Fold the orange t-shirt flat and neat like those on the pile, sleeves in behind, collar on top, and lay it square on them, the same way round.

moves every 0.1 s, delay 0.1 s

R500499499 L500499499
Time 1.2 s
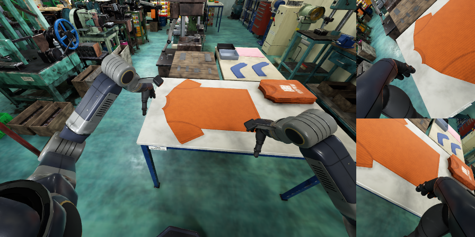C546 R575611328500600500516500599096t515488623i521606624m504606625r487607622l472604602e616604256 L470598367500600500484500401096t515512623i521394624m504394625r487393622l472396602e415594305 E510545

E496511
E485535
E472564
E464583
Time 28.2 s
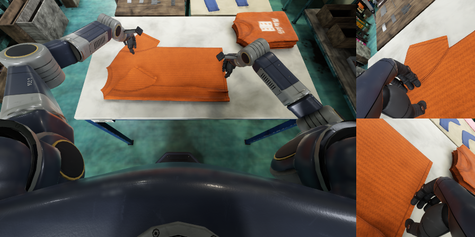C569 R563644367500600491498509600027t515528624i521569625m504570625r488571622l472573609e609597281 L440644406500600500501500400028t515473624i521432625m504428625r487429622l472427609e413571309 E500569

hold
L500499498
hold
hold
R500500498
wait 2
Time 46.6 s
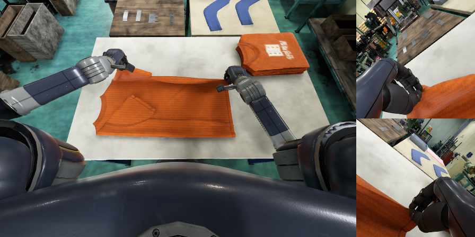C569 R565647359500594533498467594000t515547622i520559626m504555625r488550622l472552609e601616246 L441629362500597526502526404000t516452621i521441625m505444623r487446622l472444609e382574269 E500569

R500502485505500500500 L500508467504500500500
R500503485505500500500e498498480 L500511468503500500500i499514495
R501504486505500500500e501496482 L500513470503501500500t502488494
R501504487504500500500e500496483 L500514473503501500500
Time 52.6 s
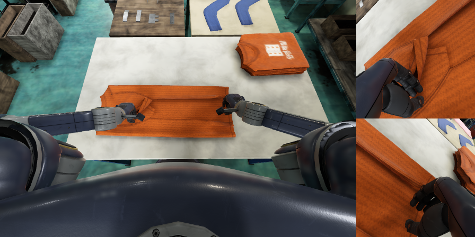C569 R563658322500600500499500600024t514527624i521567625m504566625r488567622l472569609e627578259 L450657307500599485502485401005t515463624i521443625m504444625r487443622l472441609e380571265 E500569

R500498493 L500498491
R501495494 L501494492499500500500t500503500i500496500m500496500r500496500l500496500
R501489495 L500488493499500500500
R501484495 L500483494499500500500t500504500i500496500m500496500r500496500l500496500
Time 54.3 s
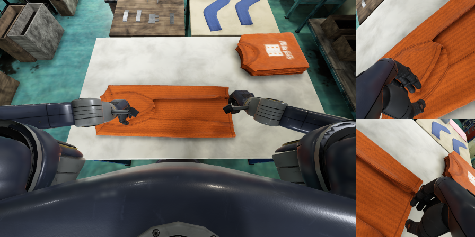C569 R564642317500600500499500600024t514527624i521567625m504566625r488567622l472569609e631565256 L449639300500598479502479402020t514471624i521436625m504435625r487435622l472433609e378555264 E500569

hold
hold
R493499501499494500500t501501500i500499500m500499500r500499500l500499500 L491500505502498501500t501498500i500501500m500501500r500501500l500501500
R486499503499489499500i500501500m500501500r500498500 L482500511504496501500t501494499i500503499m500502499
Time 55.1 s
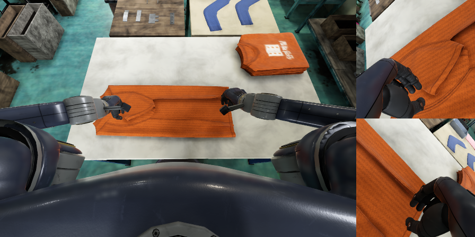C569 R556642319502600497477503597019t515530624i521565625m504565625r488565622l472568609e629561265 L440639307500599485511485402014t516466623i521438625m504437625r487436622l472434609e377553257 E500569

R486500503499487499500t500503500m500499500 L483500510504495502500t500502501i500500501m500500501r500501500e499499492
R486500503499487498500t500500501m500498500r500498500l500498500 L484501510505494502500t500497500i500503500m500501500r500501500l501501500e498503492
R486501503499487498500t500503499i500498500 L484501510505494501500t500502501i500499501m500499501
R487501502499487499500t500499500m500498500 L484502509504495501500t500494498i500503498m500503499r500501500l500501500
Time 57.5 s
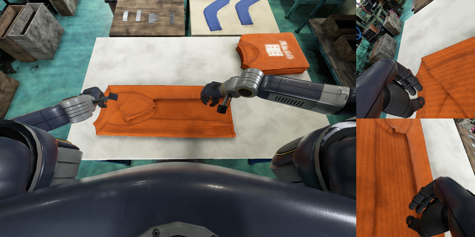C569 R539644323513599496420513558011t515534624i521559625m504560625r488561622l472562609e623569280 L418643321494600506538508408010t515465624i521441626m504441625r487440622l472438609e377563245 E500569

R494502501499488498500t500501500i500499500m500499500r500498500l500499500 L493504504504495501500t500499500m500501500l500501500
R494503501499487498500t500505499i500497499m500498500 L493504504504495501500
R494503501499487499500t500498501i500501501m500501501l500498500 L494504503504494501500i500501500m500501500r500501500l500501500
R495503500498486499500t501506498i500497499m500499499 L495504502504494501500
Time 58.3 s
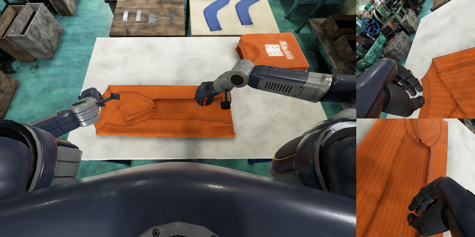C569 R535647325518598497405518525004t516538623i521556624m504558625r488558622l472560609e617569289 L413646324489598515551519416006t515464624i521442626m504442625r487442622l472440609e379574243 E500569

R499504499499489499500t500498502i500500501m500498501l500499500 L499506499504495501500
R500506499499492499500t500504499i500498500m500499500 L500507499503497501500
R500509499499495499500t501509497i499495499m500497500 L500509499501498501500
R500513499t500499500i500501500m500499500 L501513499
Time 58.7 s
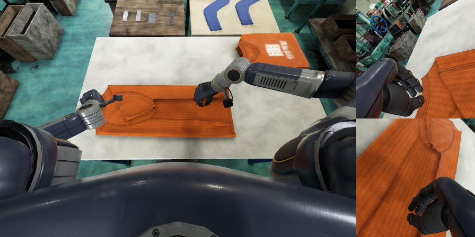C569 R534649325520598498402521508001t515540624i521555625m504557625r488557622l472559609e615569292 L413649325486597520557524421005t515463624i521443626m504443625r487443622l472441609e381579242 E500569

R500516499i500502501 L501515499
R501516499e497507501 L501516499
R500514498t500497501e497506501 L500514499
R500511499e498506500 L500511499
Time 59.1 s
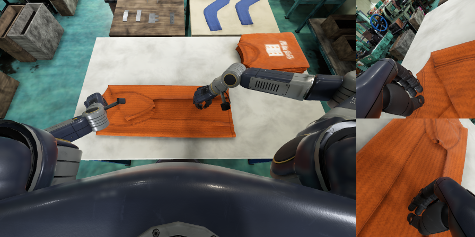C569 R534656324521598498402521507003t515538624i521556626m504556625r488557622l472559609e614573293 L413656325486597519557524421005t515463624i521443626m504443625r487443622l472441609e382584242 E500569

R501508499e498505500 L500508499
R501506499e499504500 L500506499
R500505500e499504500 L501504499
R500504500e499503500 L501503499
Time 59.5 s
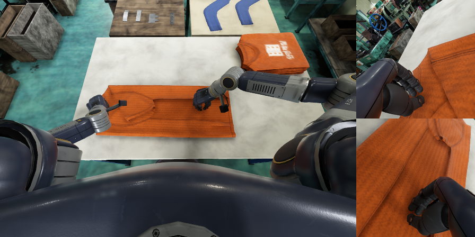C569 R534660324521598498402521507004t515537624i521556626m504556625r488557622l472559609e613575293 L413660325486597519557524421004t515463624i521443626m504443625r487443622l472441609e383586243 E500569

Re499502500
Ri500501500 L500502499
L500502500
Ri500502500 Lt500502501
hold
R501501498 L499502501t501503501
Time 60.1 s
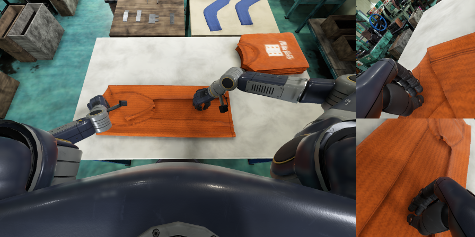C569 R534660325521598499402521507003t515537624i521555625m504556625r488557622l472559609e612576293 L413660325486597519557524421003t515461624i521443626m504443625r487443622l472441609e383586243 E500569

R501501497500501500500 L500502505501501500500
R500501495500502500500i501502501 L500502509501502500500
R500501493500503499500 L500502513500503500500t502503501
R500501492500504499500m500501501 L501502517500504501500e499499515
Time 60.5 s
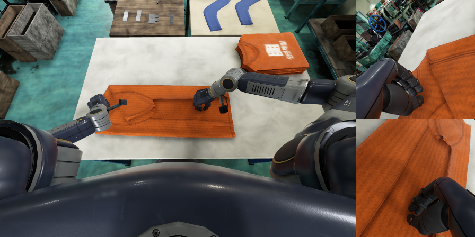C569 R534660324520598498402521508003t515537624i521555625m504556625r488557622l472559609e613576293 L413660327486597520556525421004t514462624i521443626m504443625r487443622l472441609e383587244 E500569

R500501491500504500500i500503501 L502502519501505501500e500499517
R499501490500504500500 L503502521501505500500
R499501488499505499500e501498499 L504502523501506500500
R499502488499506499500i500503501e501498499 L505502525501506501500t503503500
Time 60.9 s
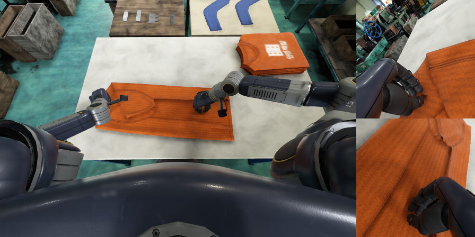C569 R534660321521598498403521514003t515537624i521555625m504556625r488557622l472559609e614576291 L414660335487597522550525417005t514463625i521443626m504443625r487443622l472441609e383585251 E500569

R499502488500506499500i500503501 L506502526501506501500
R498501488500505499500 L507503525502506500500t503502500
R498501487499505499500i500504501 L507502524502506500500
R498502488499505499500 L508502523501506501500e504499520
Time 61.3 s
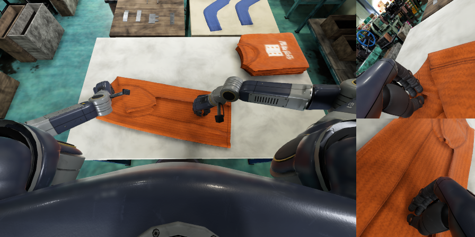C569 R533661317522598496405522522003t515537624i521555625m504556625r488557622l472559609e615576290 L416660345488596524543526414005t515463624i521443626m504443625r487443622l472441609e384586258 E500569

R498502490500505499500i501504501 L508502522501506501500t502502501e504498520
R497501491500505499500i501504502 L508502519501505500500
R497501492499504500500 L508502516501504500500
R498501492499503500500 L507502513501504500500
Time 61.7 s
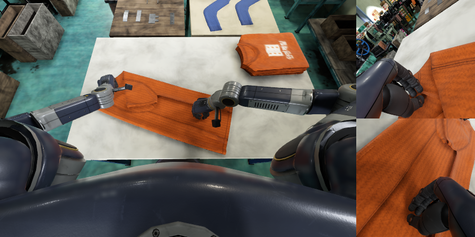C569 R532660312522597494407523529003t515537624i521556625m504556625r488557622l472559609e615578288 L419660356490596526535528410004t515463624i521443626m504443625r487443622l472441609e385585266 E500569

R499502494 L505502510501503500500t502503502
R500502496500501499500 L503501506
R500502497 L502502503
hold
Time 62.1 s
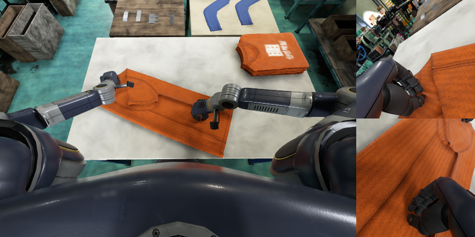C569 R531660310522597493408523532004t515537624i521556626m504556626r488557622l472559609e615580287 L421660360491596527531529409005t515463625i521443626m504443625r487443622l472441609e386585269 E500569

Rm501501500
Ri501505501
R500502498499501500500 L502503501500501500500t502502500
R500502496m500501500 L503503504
R500502495500502500500i500505501 L504503507500502500500
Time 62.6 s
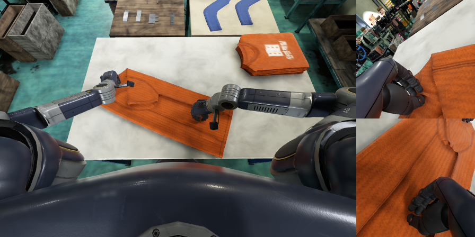C569 R531660310522597492408523533004t515537624i521556625m505557625r488557622l472559609e615580287 L421660361491596527530529409005t515463625i521443626m504443625r487443622l472441609e386585270 E500569

R499502495500502499500m499501500 L505502508501503500500
R498502494500502499500 L507502510501503500500e504500510
R497502493500503499500m499500500 L508502512501503500500
R498502493499504500500 L509502513501504500500
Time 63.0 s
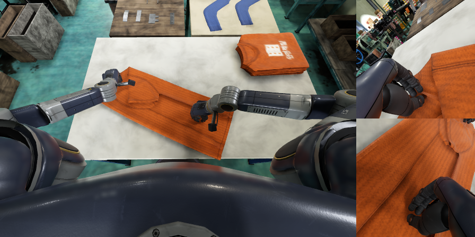C569 R530660309522597492409523535004t515537624i521556625m504557625r488557622l472559609e615582286 L423660365492596528527530408004t515463624i521443626m504443625r487443622l472441609e387585273 E500569

R497501492499504500500 L510502514501504500500
R496501491500504499500 L512502516501504500500
R496502491500504499500 L513502517501505500500
R495502491499504499500 L514502517501506500500e509499517
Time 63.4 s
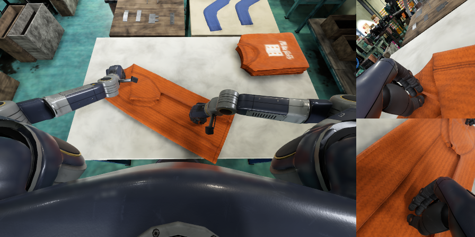C569 R529660306522597491412524541004t515537624i521557625m504557625r488557622l472559609e615585284 L427660371493595530522531407004t515463624i521443626m504443625r487443622l472441609e390585278 E500569

R495502491499505499500i501504502 L516502518501506500500t501503501
R494502490499506499500 L518502519501506500500
R494502490499506499500m501500500 L519502519501506500500
R493502490499505499500 L520502519501507500500
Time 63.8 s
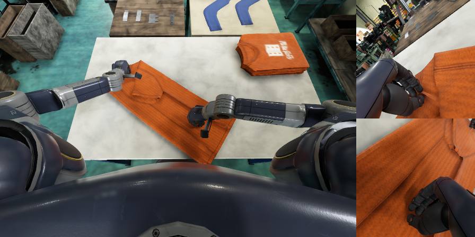C569 R527660303522597489415525546004t515537624i521556625m504557625r488557622l472559609e613589283 L433660378495595531514531406004t515462624i521443626m504443625r487443622l472441609e394584285 E500569

R493502490500506499500 L521502519501507500500
R492502490500506499500 L523502519502507500500t502504501e516501518
R491502490499506500500 L524502519502507500500
R491502491499507500500 L525502518502507500500
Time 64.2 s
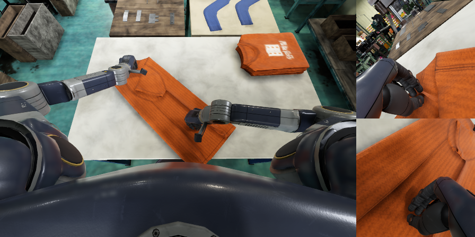C569 R523660298522597486420526554003t515537624i521555626m505556625r488557622l472559609e611595281 L442660388499594533504533406004t515463624i521443626m504443625r487443622l472441609e399583293 E500569

R491502491499507499500e490512501 L526502517501507500500
R490502491499506499500i500506501 L528502516501508500500t503503501
R489502492500506499500 L528502515502508499500
R489502492500507499500 L529502513502507499500
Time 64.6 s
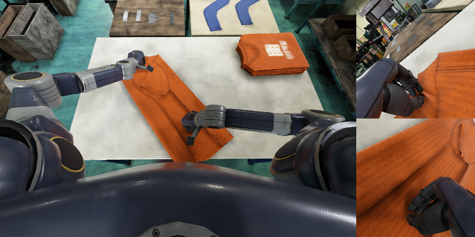C569 R519660295521596483426527561003t515537624i521555625m505556625r488557622l472559609e607600281 L453660396502594535493535406005t515463624i521443626m504443625r487443622l472441609e407583300 E500569

R489501492499507499500m499500501 L529502512501507500500
R490501493499506499500i501506502 L529501512501508500500e522501514
R489502494499506500500 L529501511502508499500t502504501e521503511
R489502495499506500500 L529502509502507499500t502504501
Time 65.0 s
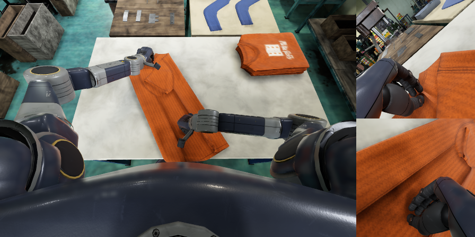C569 R514660292520596480432528568004t515537624i521557625m504556625r488557622l472559609e601606280 L465660402506593536483536408004t515463624i521443626m504443625r487443622l472441609e415584305 E500569

R490502494499506499500m500501500 L528502506501506500500
R490502495500506499500 L527501505501506500500
R490502496500505499500 L527501505501507499500
R490502497499505500500m500502500 L526502504501506499500
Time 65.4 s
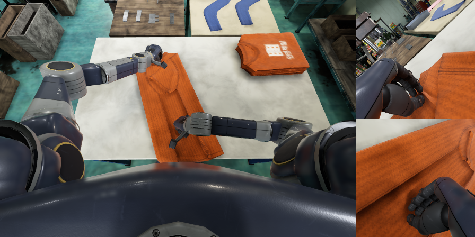C569 R510660290519596478439529574003t515537624i521556625m504556625r488557622l472559609e595611279 L476660406510593536475538411005t516463624i521443626m504443625r487443622l472441609e423585309 E500569

R491502497499505500500 L524502503501506500500t501504501
R492502497500505499500 L523502502501505500500
R492502497500504499500 L522502501501505499500
R493502498499504500500 L520502500501505499500
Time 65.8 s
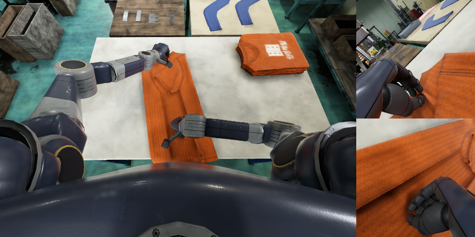C569 R506660289517596476444530577004t515537624i521556625m504557625r488557622l472559609e590615278 L485660408513592537468539414005t515463624i521443626m504443625r487443622l472441609e430586311 E500569

R493502498499504500500i501506502m501501501 L519502500501504499500
R494502498500503500500 L517502499501504500500
R495502498500503500500m500500501 L515502499500503500500
R496502499i500507502m500500501 L513502499500503499500
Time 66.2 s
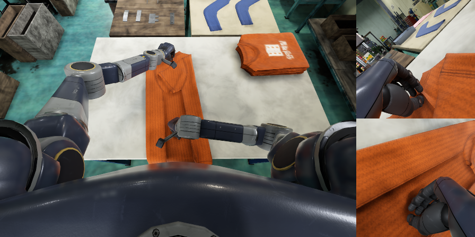C569 R503660288516595475448530580004t515537624i521556625m504557625r488557622l472559609e586618277 L493660409516592537463540416005t515463624i521443626m504443625r487443622l472441609e435588312 E500569

R496502499500502499500 L511502498
L508502498501502500500
hold
L502502498500500500500
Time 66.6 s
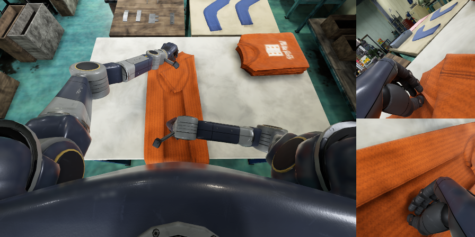C569 R501660288516595474451530582004t515537624i521556626m504556626r488557622l472559609e583619276 L497660409518591537460541418005t515463624i521443626m504443625r487443622l472441609e438588312 E500569

Rm499501500
Lt503505502
Ri501507501
hold
Rm500501500
hold
